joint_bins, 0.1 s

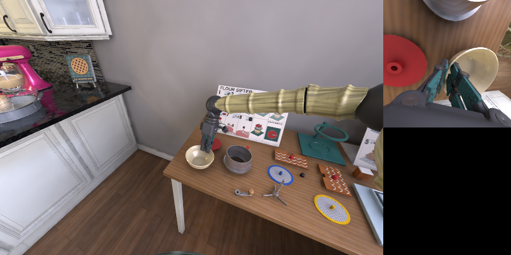R joints 111 9 66 91 -52 -72 -10, 655 175 879, -26 5 -96, -95 17 26, 9. Torso joints 531. Base. Camera 132 34 1396, 75 32 -58, 39 -92 0

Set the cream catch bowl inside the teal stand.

129 128 130 127 130 125 128 0 128 128 128 128
